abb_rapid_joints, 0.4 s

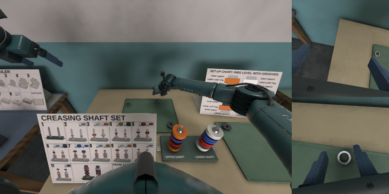R joints 80 22 -95 69 -119 49 39, 665 -83 912, 55 19 -81, 34 -94 1, 48. L joints 129 77 -104 104 -93 77 27, 502 409 1197, 61 0 -79, 0 -100 0, 110. Torso joints 422. Base. Head 0 41. Camera 113 0 1358, 75 0 -66, 0 -100 0
T_ROB_R: MoveAbsJ [79.7,22.3,-94.8,69.5,-118.6,48.5,38.9], vmax, fine, tool0;
T_ROB_R: g_MoveTo 47.5;
T_ROB_L: MoveAbsJ [128.8,77.1,-103.7,104.4,-93.1,77.5,27.4], vmax, fine, tool0;
T_ROB_L: g_MoveTo 110.0;
Set_torso [422.0];
Set_base [0.0,0.0,0.0];
Set_head [0.0,41.3];

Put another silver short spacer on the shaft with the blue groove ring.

T_ROB_R: MoveAbsJ [74.8,19.7,-95.6,63.3,-120.7,43.5,37.8], vmax, fine, tool0;
